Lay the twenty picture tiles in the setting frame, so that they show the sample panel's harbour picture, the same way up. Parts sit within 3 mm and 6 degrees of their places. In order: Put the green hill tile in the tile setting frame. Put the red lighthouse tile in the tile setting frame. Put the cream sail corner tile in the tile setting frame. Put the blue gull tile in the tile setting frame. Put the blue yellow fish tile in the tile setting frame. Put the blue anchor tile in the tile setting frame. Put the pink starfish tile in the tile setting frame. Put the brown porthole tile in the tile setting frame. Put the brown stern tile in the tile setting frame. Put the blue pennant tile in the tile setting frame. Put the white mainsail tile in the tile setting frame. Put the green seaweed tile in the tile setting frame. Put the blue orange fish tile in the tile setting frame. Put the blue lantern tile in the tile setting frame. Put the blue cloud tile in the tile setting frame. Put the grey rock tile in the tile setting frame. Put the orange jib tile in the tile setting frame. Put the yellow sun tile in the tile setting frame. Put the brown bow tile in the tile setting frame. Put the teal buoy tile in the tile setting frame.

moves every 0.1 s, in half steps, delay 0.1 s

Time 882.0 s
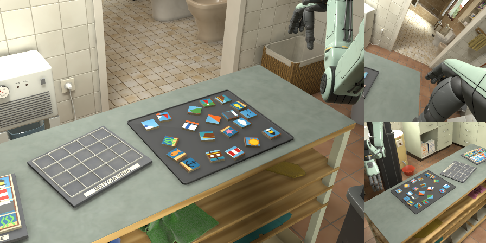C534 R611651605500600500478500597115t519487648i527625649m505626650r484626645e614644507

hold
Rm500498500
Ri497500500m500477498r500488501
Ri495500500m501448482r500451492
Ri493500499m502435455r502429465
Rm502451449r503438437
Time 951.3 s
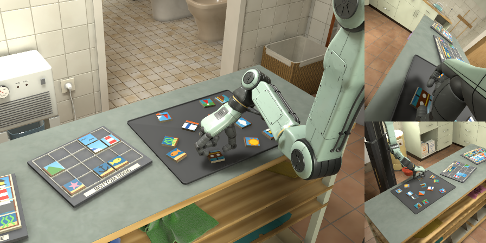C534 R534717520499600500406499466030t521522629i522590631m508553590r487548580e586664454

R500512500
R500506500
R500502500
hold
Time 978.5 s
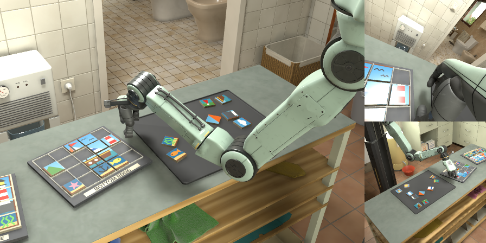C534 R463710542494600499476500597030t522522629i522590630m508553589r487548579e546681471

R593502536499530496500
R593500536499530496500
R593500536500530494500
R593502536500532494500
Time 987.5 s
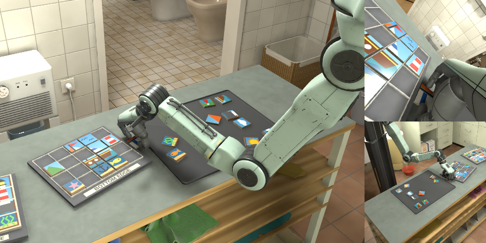C534 R469720537514599509432503574025t522526629i522586631m508553586r487548577e554685467

R500498500t501509497m500500496r500500497
R500486500m500500496r500500497
R499474499m500500496r500501497
R494466497499492501500r500501497
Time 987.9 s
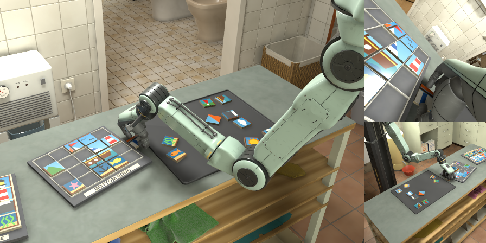C534 R469719537514599509432503574025t522526629i522586631m508553581r487548573e554685467

R490466495499484501500m500500497r500501497
R486470494499476501500m500501497r500501497
R481478488497468503500
R475486485497466503500
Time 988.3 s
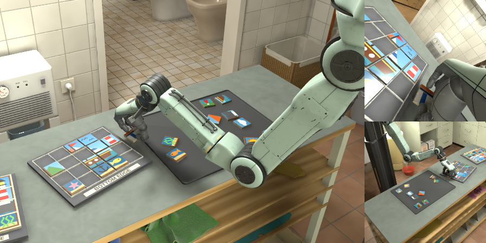C534 R467712536512599510424502565025t523526629i522586631m508553577r487550569e552684469

R471492483496466501500r500502499
R469498485496466501500
R469500485494466503500
R471500483494466503500
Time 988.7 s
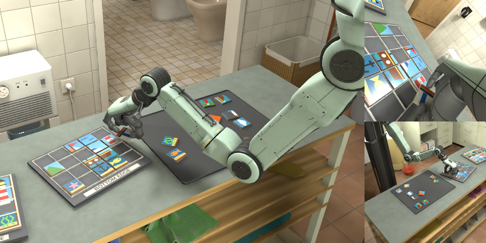C534 R460710532508599510410503543025t523526629i522586631m508554576r487551568e550683472

R471498483497466503500
R470500482496466501500
R468500483496466501500
R469498485496466501500
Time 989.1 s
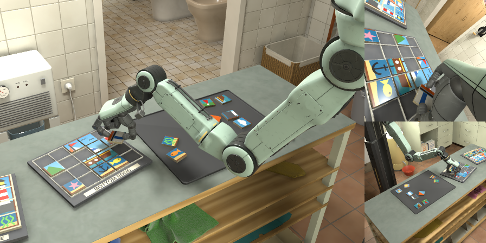C534 R453710528505600509402503517025t523526629i522586631m508554576r487552567e547680475

R469500485493466501500
R469498485493466501500
R469498485496466501500
R469500485497466500500
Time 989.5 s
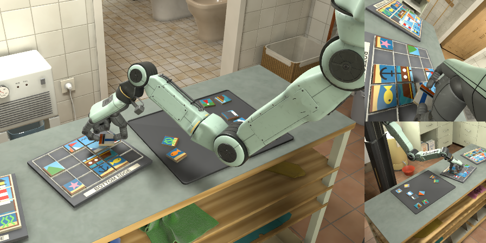C534 R446710525502600505400503491025t523526629i522586631m508554576r487552567e541675480

R468500483496466498500
R468498483494466500500
R469500485494466500500
R469502485496466498500
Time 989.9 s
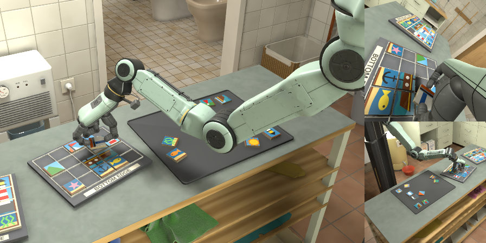C534 R439710521502600503407503464025t523526629i522586631m508554576r487552567e533667485

R469504485497468500500
R472508485497468500500
R477510486497468497500t499509498
R482510492497474497500
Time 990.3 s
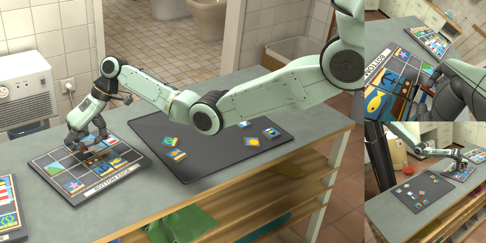C534 R432711517502600501419502441025t523526629i522586631m508554576r487552567e523656490

R487512495497480500500
R494508497499488501500
hold
hold
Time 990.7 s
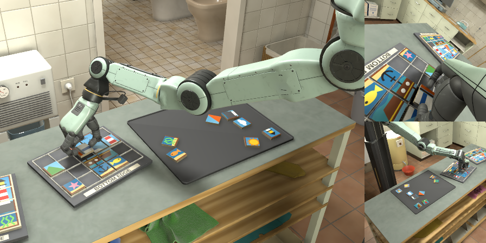C534 R429714516503600500429502429025t521526629i522586631m508554576r487552567e516644494

hold
hold
hold
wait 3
R500510500500502500500
